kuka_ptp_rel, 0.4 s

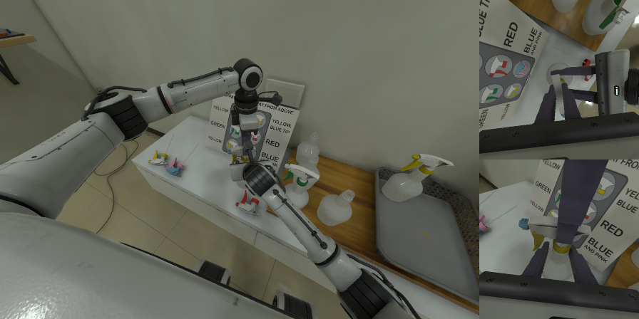R joints 32 -4 -57 87 -3 -64 36, 551 143 508, 70 36 -62, 46 -89 0, 46. L joints 80 25 -75 76 79 -97 -15, 548 139 582, 0 -1 -100, -90 -44 0, 15. Torso joints 28. Base. Camera 145 25 995, 63 21 -74, 32 -95 0

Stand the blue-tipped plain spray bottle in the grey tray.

R: GRIP(30.0)
L: PTP_REL {A1 0.04, A2 -0.01, A3 0.03, A4 0.00, A5 0.03, A6 -0.06, A7 0.01}
L: GRIP(44.1)
